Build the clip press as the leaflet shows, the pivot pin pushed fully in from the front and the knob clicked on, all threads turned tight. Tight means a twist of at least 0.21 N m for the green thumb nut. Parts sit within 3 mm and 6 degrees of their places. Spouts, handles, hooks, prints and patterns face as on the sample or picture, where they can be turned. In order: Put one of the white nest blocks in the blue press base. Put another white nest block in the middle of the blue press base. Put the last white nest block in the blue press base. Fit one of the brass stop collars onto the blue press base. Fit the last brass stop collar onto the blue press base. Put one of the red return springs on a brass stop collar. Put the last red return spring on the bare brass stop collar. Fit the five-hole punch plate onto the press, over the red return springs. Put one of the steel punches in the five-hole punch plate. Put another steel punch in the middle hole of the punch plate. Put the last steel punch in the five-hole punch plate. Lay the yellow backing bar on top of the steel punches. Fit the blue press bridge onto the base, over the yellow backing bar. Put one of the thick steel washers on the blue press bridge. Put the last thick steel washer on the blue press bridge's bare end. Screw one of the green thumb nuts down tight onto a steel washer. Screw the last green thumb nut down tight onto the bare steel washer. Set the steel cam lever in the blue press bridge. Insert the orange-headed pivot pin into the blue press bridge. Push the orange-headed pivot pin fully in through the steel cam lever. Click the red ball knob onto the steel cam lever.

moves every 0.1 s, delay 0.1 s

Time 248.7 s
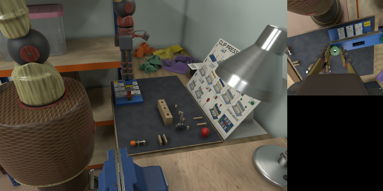C533 R477602458500600500506500600029e415453427

R499499499500557500500
R499499499500558500500
R499499499500558500500
R499499498500556500500
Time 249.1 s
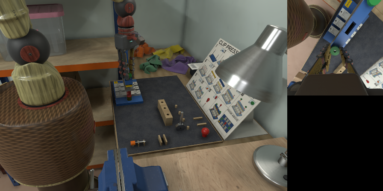C533 R478602458500600500574500567029e415453427

R499499498500543500500
R498499499500529500500
R498499499500521500500
R498499499500520500500
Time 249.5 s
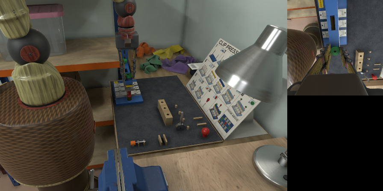C533 R478602458500600500599500511029e415453427

R498499499500519500500
R498499499500521500500
R498499499500534500500
R498499499500549500500
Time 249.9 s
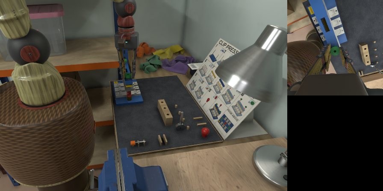C533 R478602458500600500598500483029e415453427

R498499499500557500500
R498499499500558500500
R498499499500558500500
R498499499500558500500
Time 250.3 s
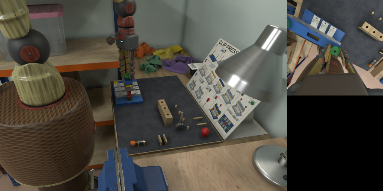C533 R478602458500600500561500421029e415453427

R498499499500558500500
R498499499500559500500
R498499500500559500500
R498499500500556500500
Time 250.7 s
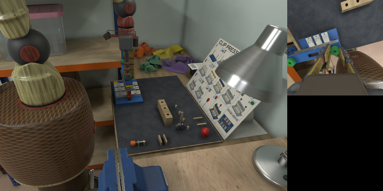C533 R478602458500600500473500404029e415453427

R498499500500543500500
R498499500500529500500
R498499500500521500500
R498499500500519500500
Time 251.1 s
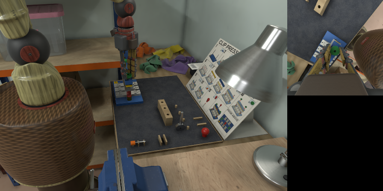C533 R478602458500600500427500432029e415453427

R498499500500519500500
R499499500500520500510
R499499500500525500509
R499499500500526500500
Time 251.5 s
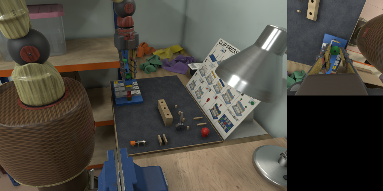C533 R478602458500600500410500456029e415454427

R499499500500507500500
R499499500500481500500
R499498499500459500500
R499498498500447500500
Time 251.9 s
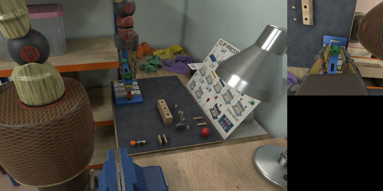C533 R477602458500600500408500460037e415454427

R499498498500442501500
R500499499500442501500
R500499499500442500500
R499499499500442500500
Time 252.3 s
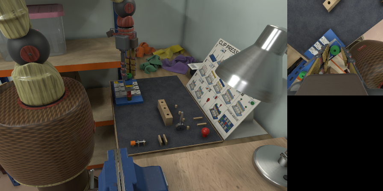C533 R477602458500600500462500407038e415454427

R499498499500441500500
R499498499500442500500
R500498499500442500500
R499499499500442500500
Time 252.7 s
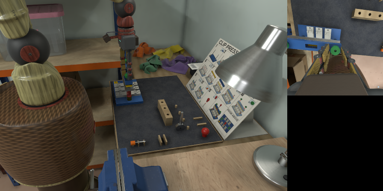C533 R477602458500600500542500409038e415454427

R499499499500442501500
R499499499500442501500
R500498499500442500500
R499498499500441500500
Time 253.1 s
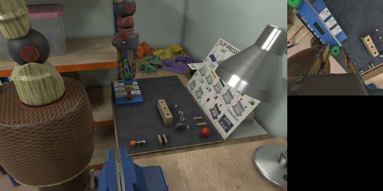C533 R478602458500600500598500479038e416454427

R499498499500441500500
R499499499500442500500
R499499499501442500500
R499499499500442500500
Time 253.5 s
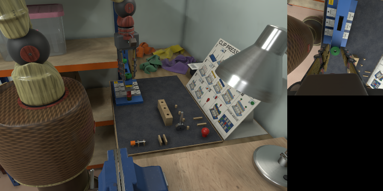C533 R478602458500600500582500558038e415454427

R499498499500442500500
R499498499500443500482
R499498498500451500500
R499499498500462500500
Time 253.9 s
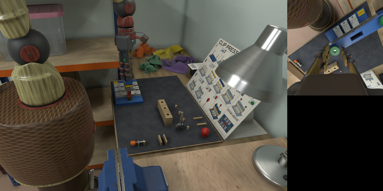C533 R477602458500600500524500597038e415454427

R499499499500478500500
hold
hold
R499498499501500500500
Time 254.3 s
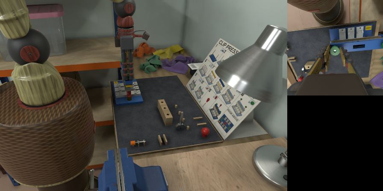C533 R477602458500600500488500599030e415454427

hold
hold
R499498499500514500500
R499498499500529500500
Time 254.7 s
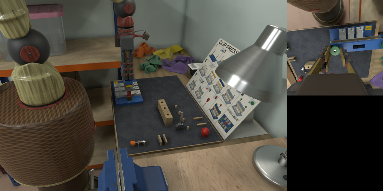C533 R477602458500600500489500599029e415454427

R499498499500544500500
R499498499500552500500
R499498499500557500500
R499498499500558500500
